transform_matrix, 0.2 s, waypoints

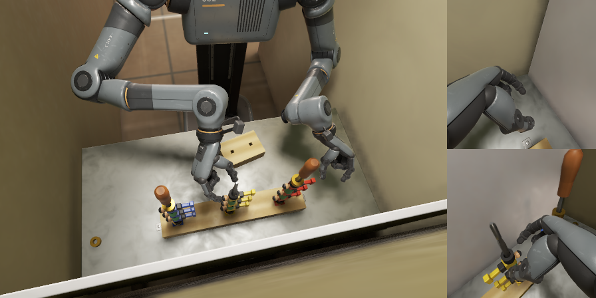R 578 -66 266, 41 49 -77, 63 -76 -15, 31, tips 17 13 124, 26 77 125, 6 43 70, -13 42 60. L 543 279 167, 66 -16 -73, -9 -99 14, 29, tips 17 -15 123, 26 -78 125, 6 -43 75, -13 -40 66. Camera 770 -117 949, -40 8 -91, 10 99 4
right matrix: 0.659 0.631 0.408 0.578 0.424 -0.760 0.492 -0.066 0.621 -0.152 -0.769 0.266; gripper: 0.031; thumb: 0.017 0.013 0.124; index: 0.026 0.077 0.125; middle: 0.006 0.043 0.070; ring: -0.013 0.042 0.060
left matrix: 0.747 -0.085 0.659 0.543 0.030 -0.986 -0.161 0.279 0.664 0.140 -0.734 0.167; gripper: 0.029; thumb: 0.017 -0.015 0.123; index: 0.026 -0.078 0.125; middle: 0.006 -0.043 0.075; ring: -0.013 -0.040 0.066

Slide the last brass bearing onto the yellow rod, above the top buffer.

right matrix: 0.710 0.533 0.460 0.553 0.346 -0.833 0.431 -0.100 0.613 -0.147 -0.777 0.255; gripper: 0.036; thumb: 0.017 0.010 0.124; index: 0.027 0.082 0.125; middle: 0.006 0.044 0.075; ring: -0.013 0.041 0.065
left matrix: 0.748 -0.087 0.658 0.543 0.029 -0.986 -0.163 0.279 0.663 0.141 -0.735 0.167; middle: 0.006 -0.044 0.074
